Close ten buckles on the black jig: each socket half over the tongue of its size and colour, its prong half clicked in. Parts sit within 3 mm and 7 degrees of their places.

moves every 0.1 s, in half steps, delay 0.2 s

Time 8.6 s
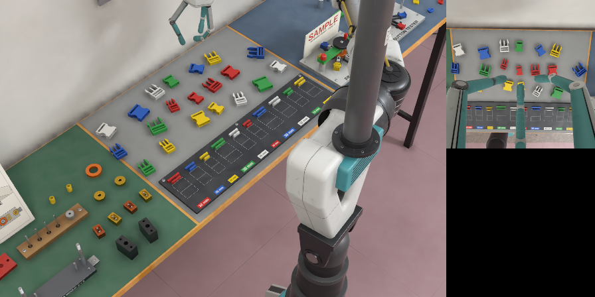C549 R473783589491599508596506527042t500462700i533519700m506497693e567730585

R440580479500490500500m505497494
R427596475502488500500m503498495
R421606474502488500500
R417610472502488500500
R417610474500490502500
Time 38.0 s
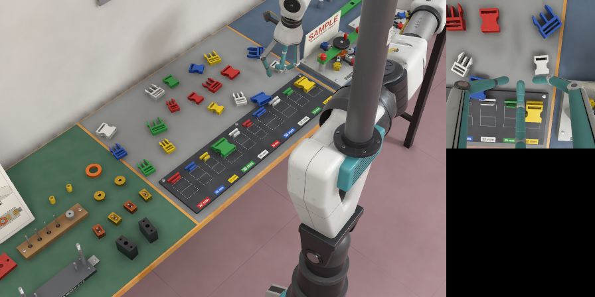C549 R532830608492599508595506531043t500466699i529517700m514492683e622742574

R376498535e381512540
R389502530502498500500
R406510525502498500500
R431516518
R456520512
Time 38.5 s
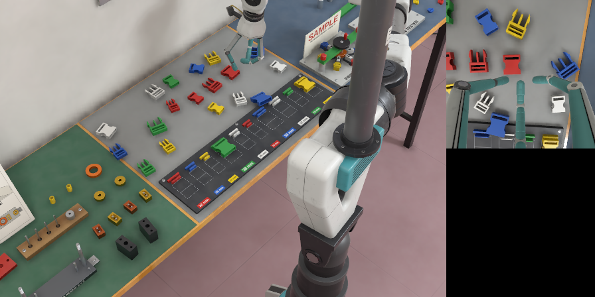C549 R507830615492599508594505532043t500466699i529517700m514492683e597746583

R479516505
hold
hold
hold
R501496496500498500500
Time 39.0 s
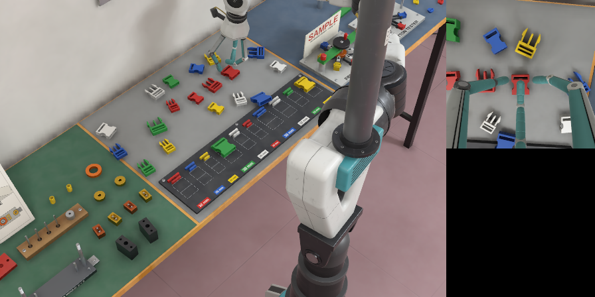C549 R497834618492599508594505533043t500466699i529517700m514492683e588748585

hold
hold
hold
R500506498
R500514498500500502500
R500520498
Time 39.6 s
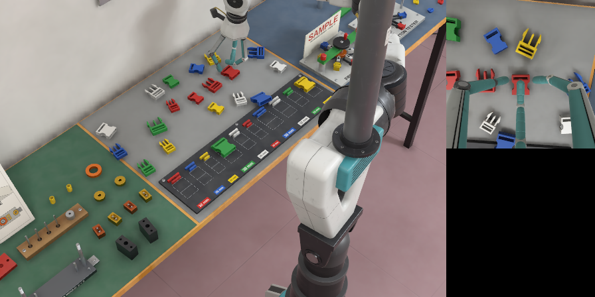C549 R497834618491599508594505534043t500466699i529517700m514492683e588748585

R500522498
R500518498
R498516498
hold
hold
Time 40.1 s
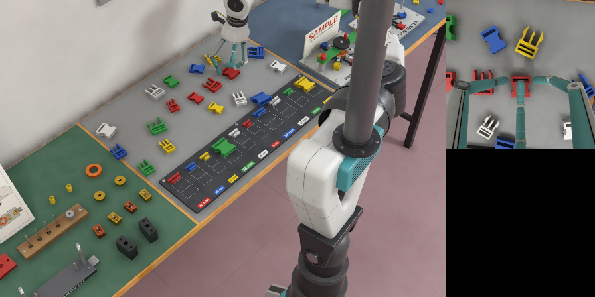C549 R497838618491599508594506534043t500466699i529517700m514492683e587749585

hold
hold
Rt500507500i494496500
hold
hold
Rt500503500i496497499
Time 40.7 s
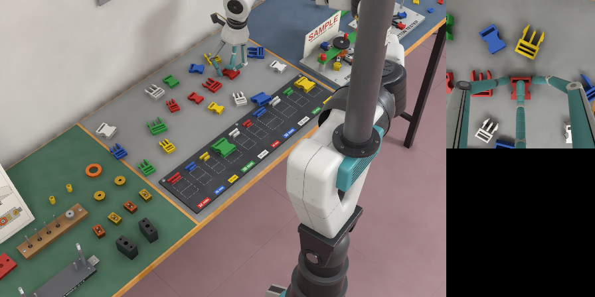C549 R497839618491599508594506534037t500471699i526515700m514492683e587750585

Rt500504500i495495499
Rt500506500i493494499
Rt500507499i493492498
Ri492491497
Rt500508498i491489497
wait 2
R501480496
R499462490
R489444466
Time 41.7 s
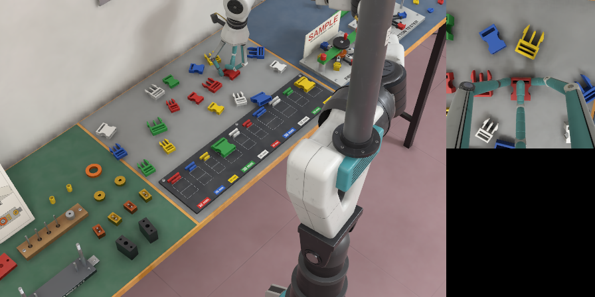C549 R497839618490599508594506534034t500473700i523515700m514492683e587750585

R479442434500502500500
R466456398
R459476375
R455490362500502500500
R452496358e461498505
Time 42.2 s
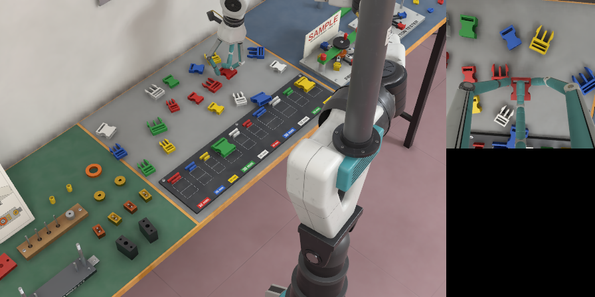C549 R494831608490599508594506533034t500473700i523515700m514492683e588747585

R452498356500504500500e453502503
R452496356e443500504
R452498354e437510501
R452498354498502500500e427512500
R452498356e420512497
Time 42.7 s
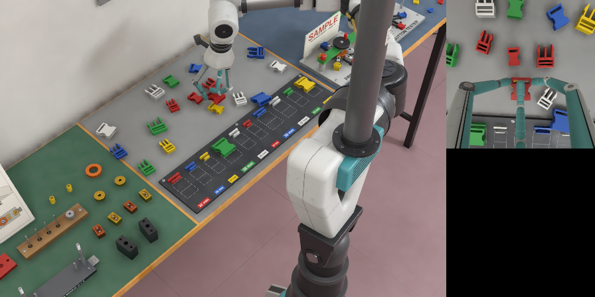C549 R484830580491599509595506531034t500473700i523515700m514492683e580747586

R454498356498502500500
R454498356
R454498356500502500500
R452498356500502500500
R452498356
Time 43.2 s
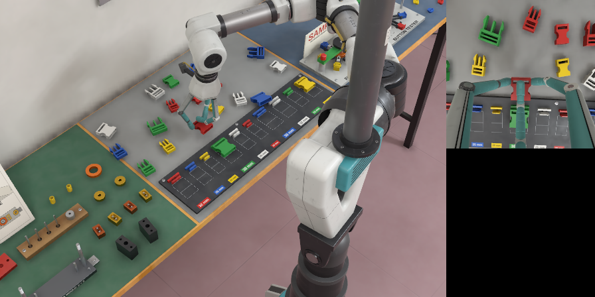C549 R475830551491599508595506530034t500473700i523515700m514492683e562749585

R452498356500502500500
R454498358500502500500
R458502369e394512452
R464508386500502500500
R473516417
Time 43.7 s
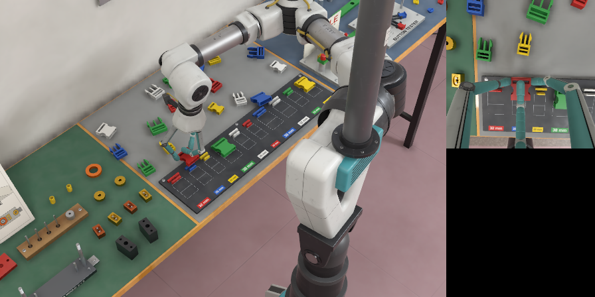C549 R465830523491599509596506529034t500473700i523515700m514492683e538753578

R483522447500502502500
R492518473
hold
hold
hold
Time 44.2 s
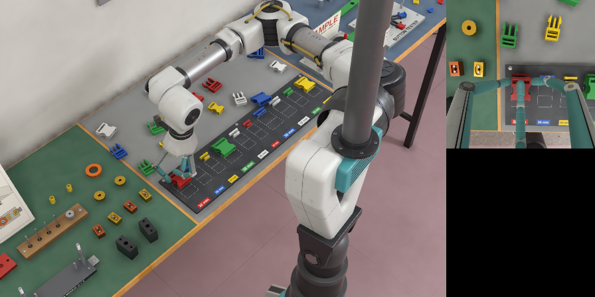C549 R461834509491599509596506528034t500473700i523515700m514492683e525756570

hold
R500500498
R502502498
R502506498
R502508498
R500510498
R500510498
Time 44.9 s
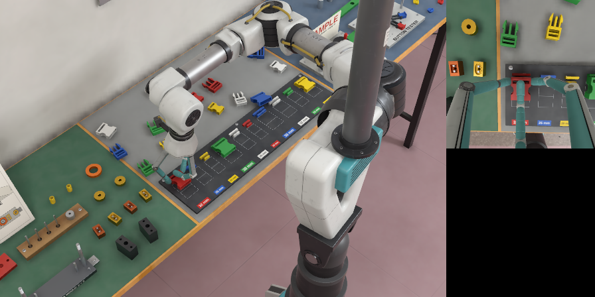C549 R461835509491599509596507528034t500473700i523515700m514492683e525756570

R500510498
R500510498
R500508498
hold
hold
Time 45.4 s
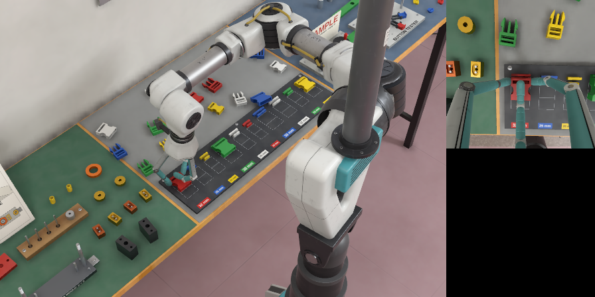C549 R461837509491599509596507528034t500473700i523515700m514492683e525758570

R501500496t500491500i505503500
Rt500486500i509505500
Rt500486500i512507500
Rt500496500i505503500
Rt500504500i498499500
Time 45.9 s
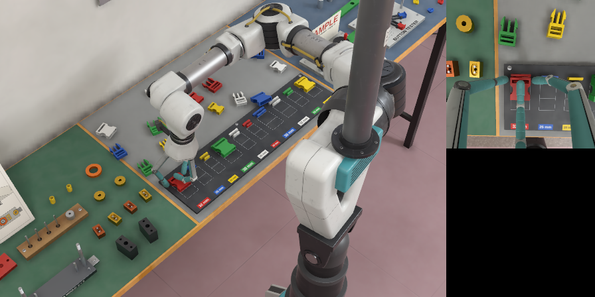C549 R461838509491599509596507528046t500462700i529518700m514492683e525758570

Rt500507500i495496500
hold
hold
hold
hold
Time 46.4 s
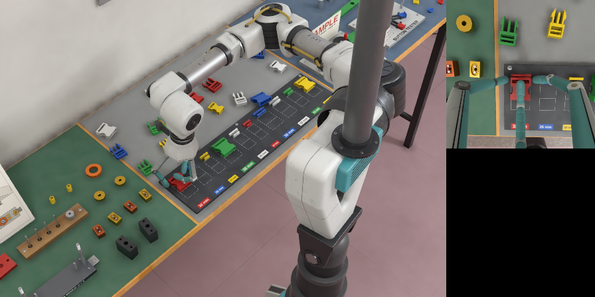C549 R461838509491599509596507528043t500466700i529517700m514492683e525758570

R500482498
R496466501
R477454519500496500500
R454456542500490498500
R428468564500488498500
R412480580500486500500
R402492589500486500500
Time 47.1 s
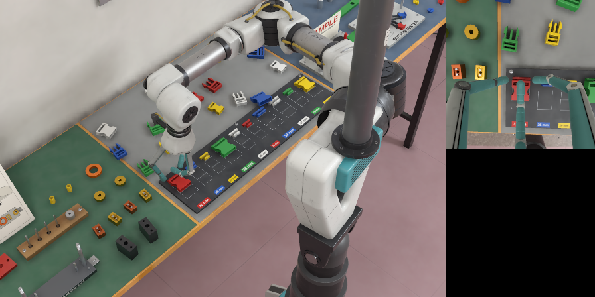C549 R458832511491599508595506530043t500466700i529517700m514492683e525755570

R400498593500486500500
R398498594502486500500
R398498592502486502500
R400496595502486502500
R400498593502486502500
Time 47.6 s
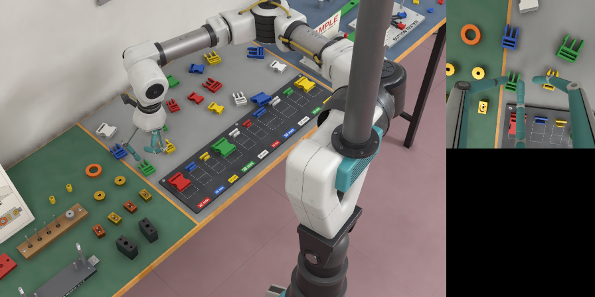C549 R439830529491599507592505539043t500466700i529517700m514492683e522753569

R400498595502486502500
R402500591502486502500
R411504582502486502500
R425510570502486500500
R444518551502488500500
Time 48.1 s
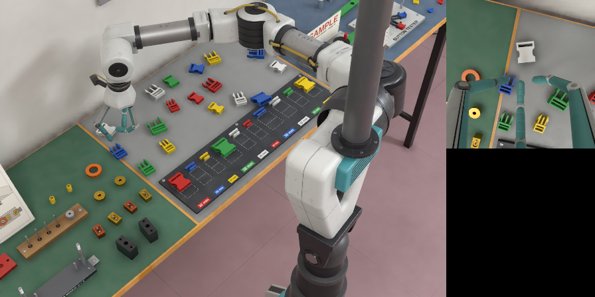C549 R418830548490599506588506547043t500466700i529517700m514492683e512752562

R463522531502490502500
R482516516502494502500
hold
hold
hold
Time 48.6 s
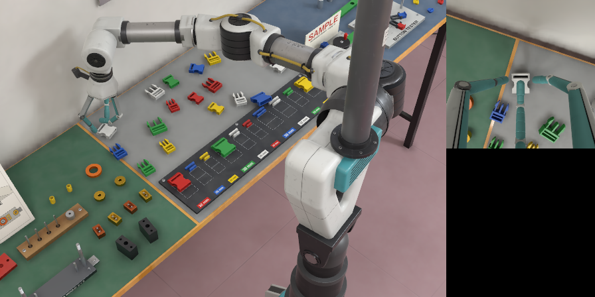C549 R407834558490599505584506554043t500466700i529517700m514492683e503753553

hold
R501506496
R501514494
R501522494
R501524496
R501520496
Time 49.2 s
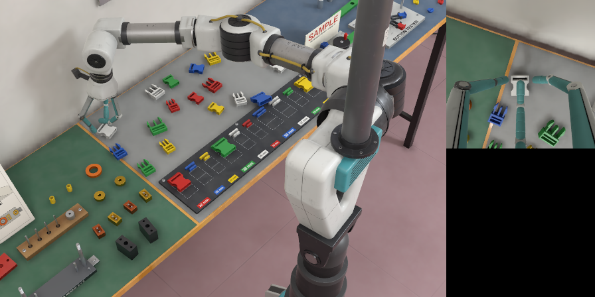C549 R406835559489599506584506555043t500466700i529517700m514492683e503753553

R500516498
hold
hold
hold
hold
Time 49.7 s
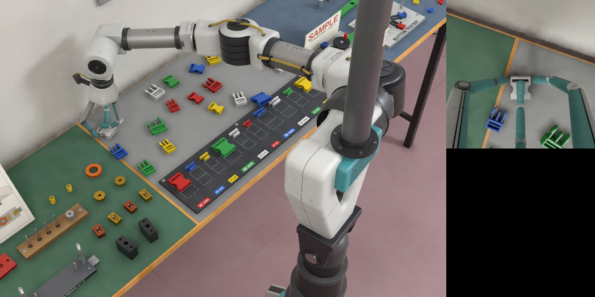C549 R406840559490599506584506555043t500466700i529517700m514492683e503756552

Rt500507500i494496500
hold
hold
Rt500504499i497498499
Rt500506498i495496498
Rt500507498i493495498
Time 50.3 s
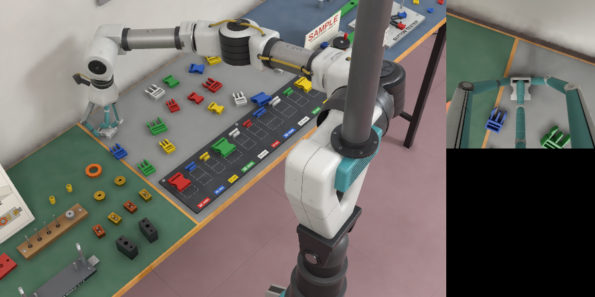C549 R406840559489599506584506555036t500471700i525515700m514492683e503756552

Rt500507498i493493497
Rt500507499i492490498
Ri492488497
hold
hold
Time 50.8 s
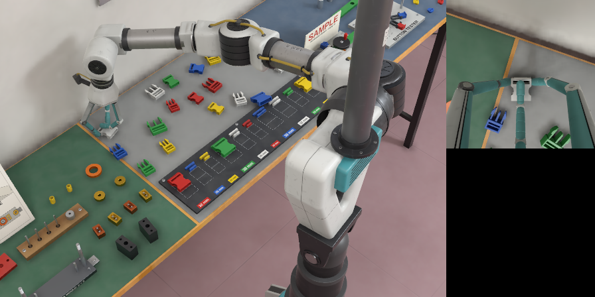C549 R406840559489599506584506555034t500473699i523516700m514492683e503756552

R503480496
R508460497
R534444503500504500500
R568440508500506500500
R605456515500508500500
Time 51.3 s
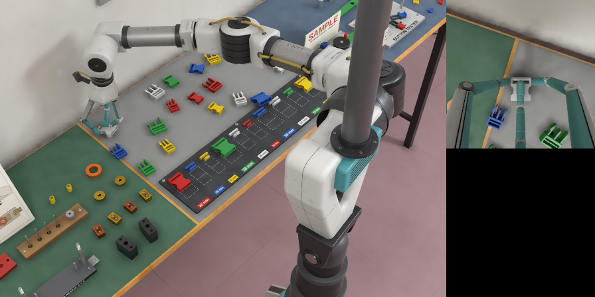C549 R407836559489599506584506555034t500473700i524515700m514492683e503755552

R631474519500508500500
R645490521500510500500
R650496522498510498500
R651498520498510498500
R649498519498510498500
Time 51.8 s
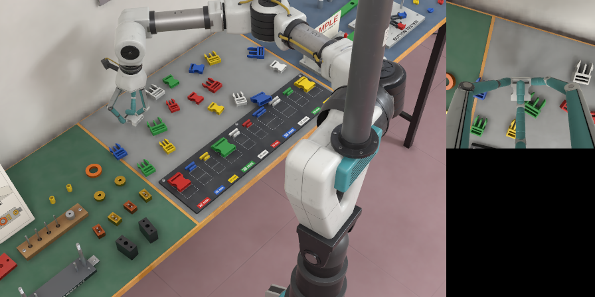C549 R429830563489599507587506550034t500473700i524515700m514492683e522751570

R649498519498510498500
R649498519498510498500
R650498522498508498500
R648498521500508498500
R648498521500508498500
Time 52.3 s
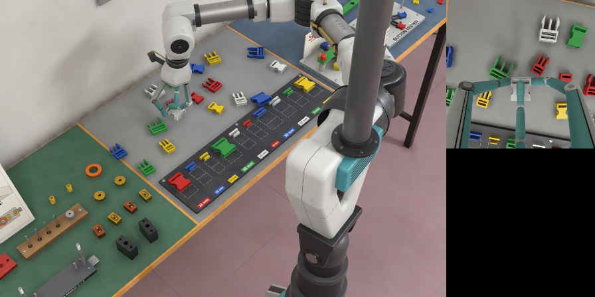C549 R459830568490599507590506544034t500473700i524515700m514492683e550751582

R649496519500510498500
R649496519498510498500
R648496521498510500500
R648498521500508500500
R648498521500508498500
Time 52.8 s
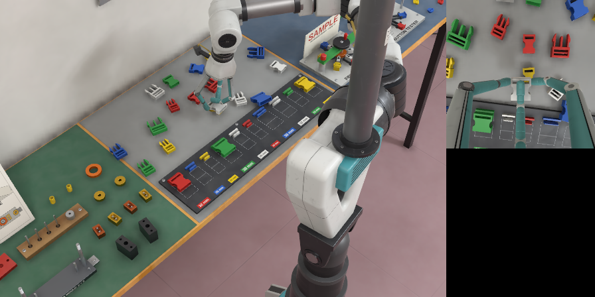C549 R489830573490599508592506538034t500473700i524515700m514492683e580749586

R648498521500510498500
R645498519500510498500
R635502517500510498500
R617506515500508498500
R585516510498508498500
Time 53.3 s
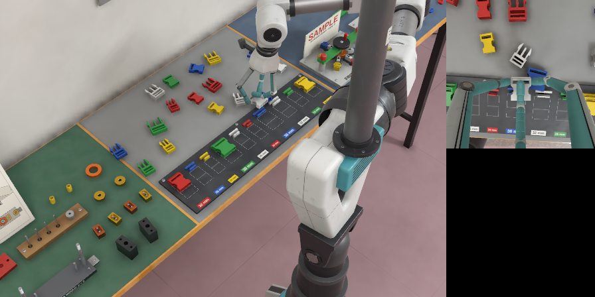C549 R519830578491599509595506532034t500473700i524515700m514492683e610745579

R553524508
R526520502
R510512499500502500500
hold
hold
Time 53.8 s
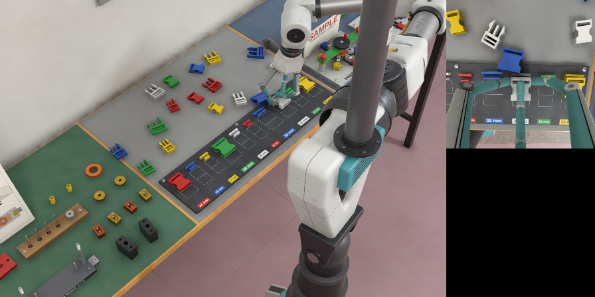C549 R533834581492599508596506528034t500473700i524515700m514492683e625742572

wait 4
R498496498
hold
hold
R500498498
R500502498502502498500
R500506498
R499508496500502498500
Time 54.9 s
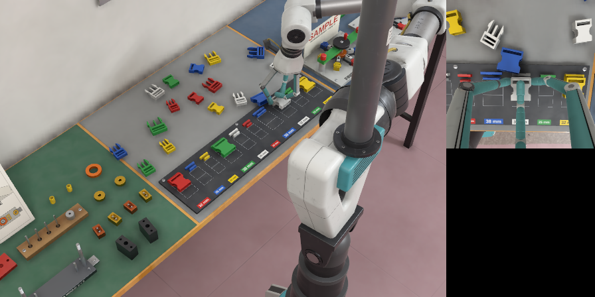C549 R533834581491599508596506527034t500473700i524515700m514492683e626742572

R499508496
R501510496
R500510498
R500510498
R500508498
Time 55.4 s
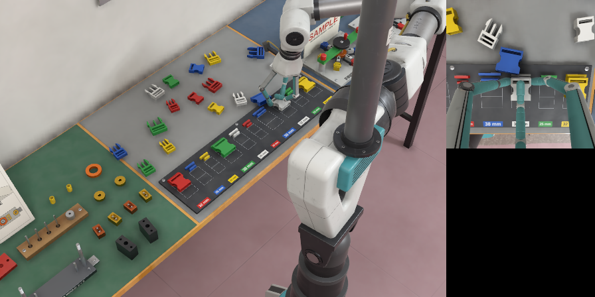C549 R533836581493599509596505526034t500473700i524515700m514492683e625742572

hold
hold
hold
Rt500491500i505503500
Rt500486499i509505500
Rt500486500i512507500
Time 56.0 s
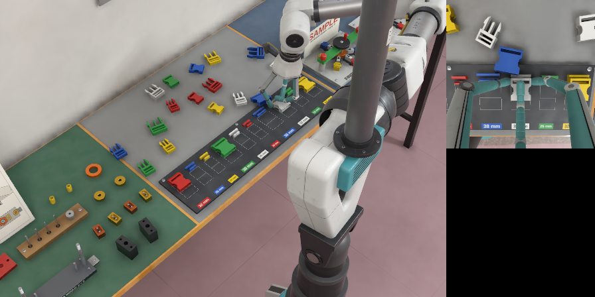C549 R533838581492599509596505526034t500473700i524515700m514492683e624743572

Rt500495500i505503500
Rt500504500i498499500
Rt500507500i495497500
Rt500506500i496497500
hold
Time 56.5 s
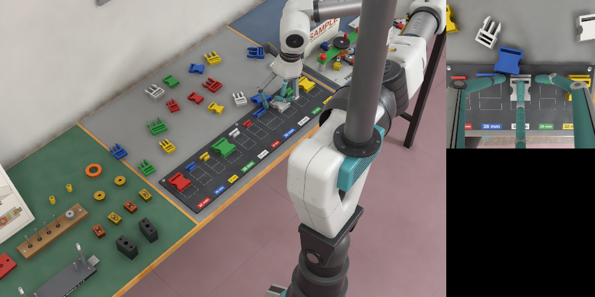C549 R533838581493599509596505526050t500460699i533520699m514492683e624743572

Ri498498500
Ri499499500
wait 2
R498480498
R494464501500496500500
R473452516500490500500
